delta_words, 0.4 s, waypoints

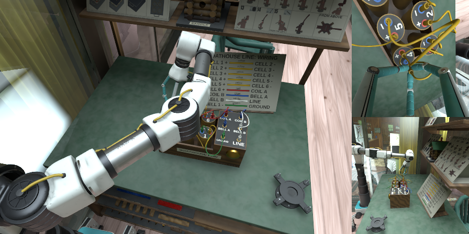R -51 787 699, -27 95 -17, -86 -32 -39, 8, tips 0 -10 198, 9 4 199, -10 5 199. Base. Camera 992, -3 78 62, 100 3 0

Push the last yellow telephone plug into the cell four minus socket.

R right 2 down 10 near 2 close 8t500504499i492496497m508496497 B500500500
